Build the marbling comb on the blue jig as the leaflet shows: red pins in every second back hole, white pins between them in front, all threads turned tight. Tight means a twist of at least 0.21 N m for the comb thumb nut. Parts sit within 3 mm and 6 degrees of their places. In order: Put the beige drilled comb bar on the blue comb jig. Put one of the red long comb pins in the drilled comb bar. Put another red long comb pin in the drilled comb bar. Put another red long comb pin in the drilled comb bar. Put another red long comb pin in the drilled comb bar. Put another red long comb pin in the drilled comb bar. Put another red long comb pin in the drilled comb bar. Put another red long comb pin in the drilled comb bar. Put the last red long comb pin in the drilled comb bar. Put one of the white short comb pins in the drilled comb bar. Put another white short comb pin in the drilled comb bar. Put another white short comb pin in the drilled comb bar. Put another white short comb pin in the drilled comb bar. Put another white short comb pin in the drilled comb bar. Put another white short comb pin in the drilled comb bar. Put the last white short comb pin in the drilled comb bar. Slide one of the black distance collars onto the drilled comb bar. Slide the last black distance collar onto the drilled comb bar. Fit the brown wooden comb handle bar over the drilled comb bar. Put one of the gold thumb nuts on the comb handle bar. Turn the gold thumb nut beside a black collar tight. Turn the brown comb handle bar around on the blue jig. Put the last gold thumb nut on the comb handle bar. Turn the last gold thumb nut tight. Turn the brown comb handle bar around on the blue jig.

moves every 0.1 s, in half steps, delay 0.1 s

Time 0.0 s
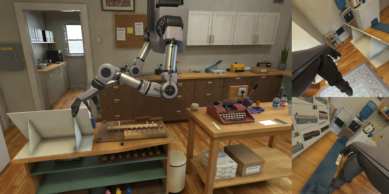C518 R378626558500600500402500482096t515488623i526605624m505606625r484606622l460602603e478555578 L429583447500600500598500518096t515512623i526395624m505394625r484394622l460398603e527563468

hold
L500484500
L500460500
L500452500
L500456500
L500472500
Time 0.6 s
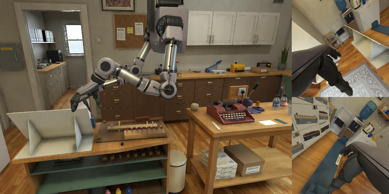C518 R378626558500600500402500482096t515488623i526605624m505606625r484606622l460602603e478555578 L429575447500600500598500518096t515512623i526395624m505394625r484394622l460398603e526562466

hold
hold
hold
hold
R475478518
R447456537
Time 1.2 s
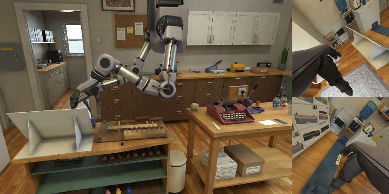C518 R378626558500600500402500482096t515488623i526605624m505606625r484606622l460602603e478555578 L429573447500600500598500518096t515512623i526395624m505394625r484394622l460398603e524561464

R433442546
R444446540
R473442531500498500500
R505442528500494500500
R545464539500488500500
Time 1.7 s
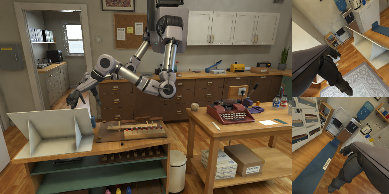C518 R365612568500600500402500482096t515488623i526605624m505606625r484606622l460602603e468551584 L429573447500600500598500518096t515512623i526395624m505394625r484394622l460398603e524561464

R565482558500484500500
R577496570500480500500
R576500568500478498500
R578502568500480498500
R576502568500480498500
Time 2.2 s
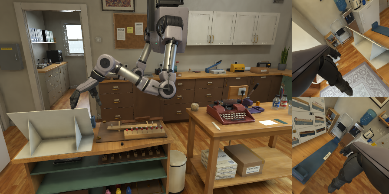C518 R381606582499600500406499467096t515488623i526605624m505606625r484606622l460602603e484562594 L429573447500600500598500518096t515512623i526395624m505394625r484394622l460398603e524561464

R574510565500480498500
R563520558500482498500
R543534539500490500500
R522542521500496500500
R507530507
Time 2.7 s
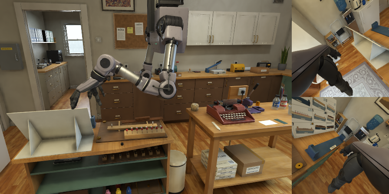C518 R398610597499600500412500453096t515488623i526605624m505606625r484606622l460602603e499567611 L429573447500600500598500518096t515512623i526395624m505394625r484394622l460398603e524561464

hold
R500502500
hold
hold
hold
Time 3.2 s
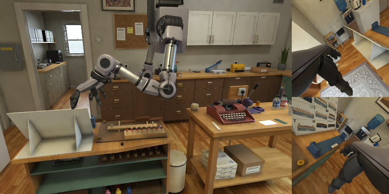C518 R399614598500600500412500453096t515488623i526605624m505606625r484606622l460602603e500567612 L429573447500600500598500518096t515512623i526395624m505394625r484394622l460398603e524561464

B499500502
B495499510
B490497520
B485495531
B480494542
B475492552
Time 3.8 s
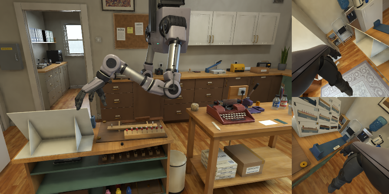C518 R401614592500600500415500448096t515488623i526605624m505606625r484606622l460602603e501567612 L438573443500600500597500523096t515512623i526395624m505394625r484394622l460398603e532561466

B471491558
B468489566
B466488572
B464487575
B462487578
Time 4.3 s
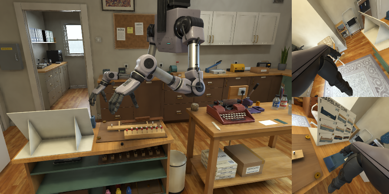C518 R410614570500600500429500430096t515488623i526605624m505606625r484606622l460602603e503567612 L481573433500600500590500544096t515512623i526395624m505394625r484394622l460398603e567561476

B461487582
B462487580
B463487579
B464487576
B465488572
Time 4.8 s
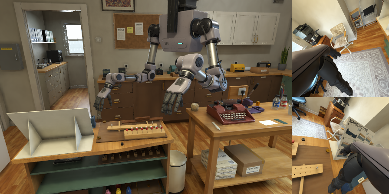C518 R428614545500600500452500412096t515488623i526605624m505606625r484606622l460602603e505567612 L536573434500600500573500568096t515512623i526395624m505394625r484394622l460398603e606561501

B469489565
R498498500 B473491558
B476492549
B480494540
B485496531
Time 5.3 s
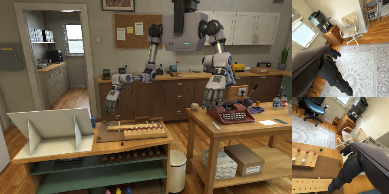C518 R448614529500600500474500404096t515488623i526605624m505606625r484606622l460602603e507567613 L578573447500600500555500584096t515512623i526395624m505394625r484394622l460398603e631561528

B490497521
B496499510
hold
hold
hold
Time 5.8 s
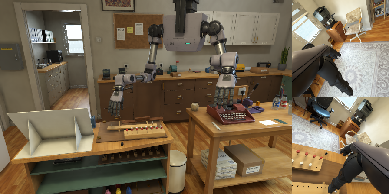C518 R454614526500600500480500402096t515488623i526605624m505606625r484606622l460602603e507567613 L590573453500600500549500587096t515512623i526395624m505394625r484394622l460398603e637561537

hold
hold
hold
R500508500e500508500 L500508500e500508500
R500522500e500522500 L500522500e500522500
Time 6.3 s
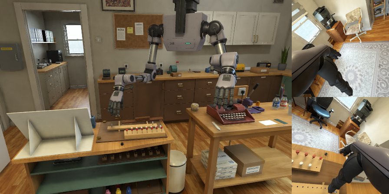C518 R454614526500600500480500402096t515488623i526605624m505606625r484606622l460602603e507567613 L590573453500600500549500587096t515512623i526395624m505394625r484394622l460398603e637561537

R500538500e500536500 L500538500e500536502
R500550500e500542500 L500550500e499544504
R500552500e500544500 L500554500e499546506
R500548500e500544500 L500548500e500544502
R500542500e500542500 L500542500e500542500
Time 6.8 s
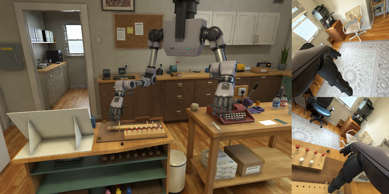C518 R454626526500600500480500402096t515488623i526605624m505606625r484606622l460602603e507576613 L590585453500600500549500587096t515512623i526395624m505394625r484394622l460398603e636570538

R500534500e500542500 L500532500e501540496
R500518500e500534500 L500518500e501530494
R500506500
hold
hold
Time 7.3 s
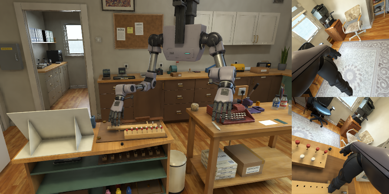C518 R454631526500600500480500402096t515488623i526605624m505606625r484606622l460602603e507585613 L590590453500600500549500587096t515512623i526395624m505394625r484394622l460398603e637579537

hold
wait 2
Rr501487501l501497502
Rr503461494l505476506
Rr505440468l511445493
Rr504449451l512440464
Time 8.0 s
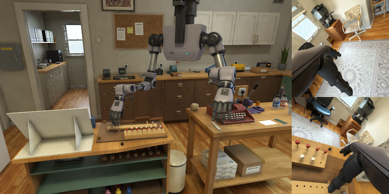C518 R454631526500600500480500402096t515488623i526605624m505606625r486578620l464586609e507585613 L590590453500600500549500587096t515512623i526395624m505394625r484394622l460398603e637579537

Rr501475453l507463452
Rr500495474l501491465
Rl500501489
Rt500501500i500499500m500499500l500501496
R507490507500496500500t500504501i500496501m500496500r500500499
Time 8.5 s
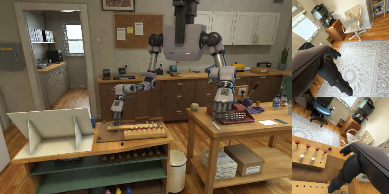C518 R454631526500600500480500402096t515488623i526605624m505606625r489540567l473537562e507585613 L590590453500600500549500587096t515512623i526395624m505394625r484394622l460398603e637579537

R519476517500492500500t500507501i499493501m500492500
R534486535500484500500t500509501i499491501m500490500
R551514548500478500500t500510500i499490500m500489500
R561534559502474500500t500511500i499490500m500489500
R563536558502472498500t500511500i499490500m500489500
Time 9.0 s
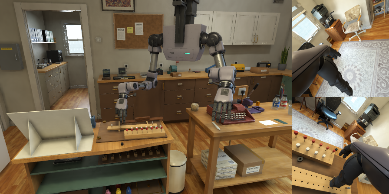C518 R463631534499600500493500400078t515500624i525593626m505593625r489540566l473537560e511585620 L590590453500600500549500587096t515512623i526395624m505394625r484394622l460398603e637579537

R555540551500474498500t500506500i500496500m500495500
R544546541500480498500t500505500i500496500m500495500
R527546526500488500500i500500499m500499500
R512542512500494500500t500511500i500495500m500494500r500500498l500500499
R505530505t500501500i500499500m500499500r500501500l500501500
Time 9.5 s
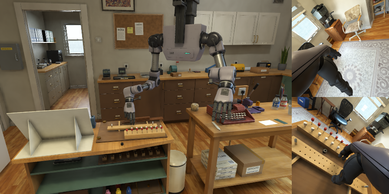C518 R474643545500600500512500401058t515511624i524585625m505584625r489540566l473537559e518585632 L590590453500600500549500587096t515512623i526395624m505394625r484394622l460398603e637579537

R500514500i500499500r500500501l500500501
R500506500r500500501l500500501
hold
hold
hold
R500514498
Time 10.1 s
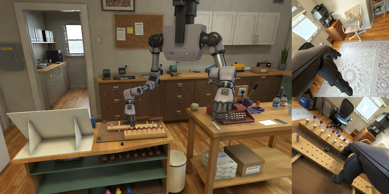C518 R474645545500600500512500401058t515510624i524583625m505583625r489540566l473538560e518585632 L590590453500600500549500587096t515512623i526395624m505394625r484394622l460398603e637579537

R502528498t500502500i500498500m500498500
R502530498t500506500i500495500m500495500
R502526500m500495500
R500514498t500505500i500495500m500495500
R500506500t500504500i500495500m500495500
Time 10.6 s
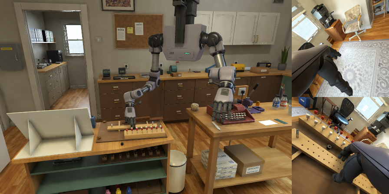C518 R475651545500600500512500401050t515515624i523580625m505579625r489540566l473538560e518585630 L590590453500600500549500587096t515512623i526395624m505394625r484394622l460398603e637579537

Rt500504500i500495500m500495500
Rt500504500i500495500m500495500
R500500500t500499500i500501500m500501500
Rt500509499i500496500m500496499r500500499l500500499
Rt501521496i499491499m500491497r500500497l500500497
Rt502529492i499486497m500486495
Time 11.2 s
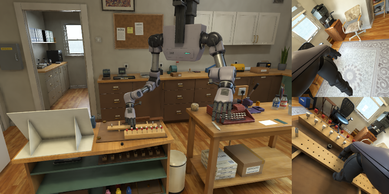C518 R475652545500600500512500401042t515518624i523575625m505575625r489540566l473538560e518585630 L590590453500600500549500587096t515512623i526395624m505394625r484394622l460398603e637579537

Rr500500497l500500497
Rt503528492i499484496m500484495r500500497l500500498
Rl500500498
Rr500500497l500500498
R500496500l500500498
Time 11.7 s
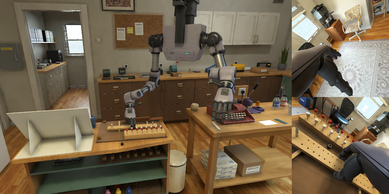C518 R475652545500600500512500401038t515520624i523573625m505573625r489540561l473538555e518585630 L590590453500600500549500587096t515512623i526395624m505394625r484394622l460398603e637579537

R498474500r500501497l500501498
R494450501
R475436508t503529492m500485496r500501498l500501498
R454436518
R427446527500502500500r500501499l500501498
